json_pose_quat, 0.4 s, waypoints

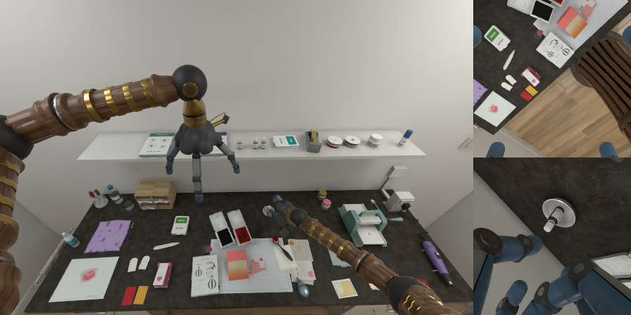R 769 -253 162, 63 13 -77, -20 98 -1, 40, tips 0 -30 179, -26 0 114, 0 30 179, -60 0 179. L 579 98 699, 0 0 -100, 0 -100 0, 195, tips 0 110 179, 110 0 179, 0 -110 179, -110 0 179. Camera 122 -3 1153, 75 -2 -66, -2 -100 0
{"right": {"position": [0.769, -0.253, 0.162], "rotation": [0.341, -0.098, 0.935, 0.033], "gripper": 0.040, "thumb": [0.000, -0.030, 0.179], "index": [-0.026, 0.000, 0.114], "middle": [0.000, 0.030, 0.179], "ring": [-0.060, 0.000, 0.179]}, "left": {"position": [0.579, 0.098, 0.699], "rotation": [0.000, -1.000, 0.001, 0.001], "gripper": 0.195, "thumb": [0.000, 0.110, 0.179], "index": [0.110, 0.000, 0.179], "middle": [0.000, -0.110, 0.179], "ring": [-0.110, 0.000, 0.179]}}

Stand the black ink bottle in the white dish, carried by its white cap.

{"right": {"position": [0.757, -0.255, 0.171], "rotation": [0.339, -0.103, 0.934, 0.039], "middle": [0.000, 0.029, 0.179]}}
